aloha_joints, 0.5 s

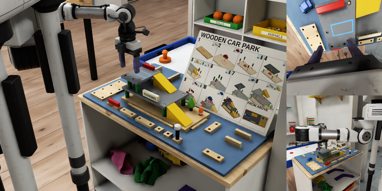R joints -28 93 89 120 -93 -89 -56, 597 -227 166, 1 -1 -100, -59 -81 0, 77. Torso joints 673. Base. Camera -668 -538 757, 85 18 -49, 18 -98 -4
[-0.483, 1.622, 1.558, 2.094, -1.615, -1.549, -0.982, 0.70, 0.673, 0.000, 0.000, 0.000]

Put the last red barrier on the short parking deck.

[-0.661, 1.586, 1.662, 2.361, -1.520, -1.496, -1.065, 0.70, 0.669, 0.000, 0.000, 0.000]
